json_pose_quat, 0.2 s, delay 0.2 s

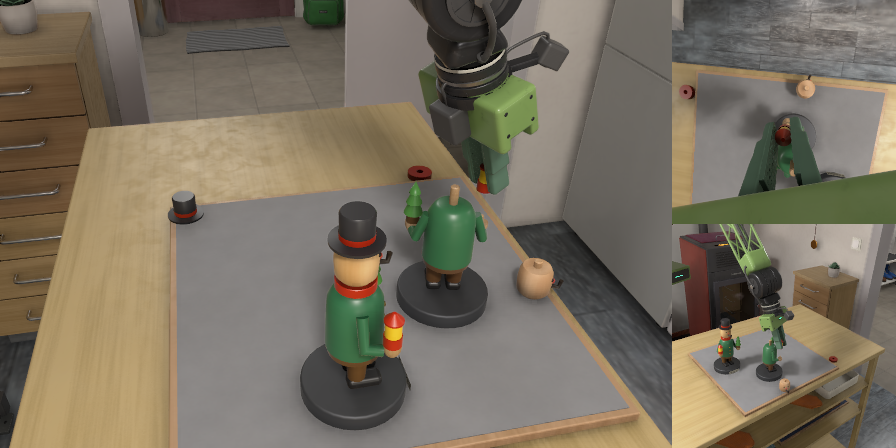R 1028 -160 969, 33 1 -94, 1 -100 0, 17. Camera 576 -571 1319, 44 70 -56, 85 -53 0
{"arm": {"position": [1.028, -0.160, 0.969], "rotation": [0.003, -0.985, -0.006, -0.170], "gripper": 0.017}}

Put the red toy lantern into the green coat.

{"arm": {"position": [1.030, -0.160, 0.947], "rotation": [0.005, -0.985, -0.022, -0.170], "gripper": 0.012}}
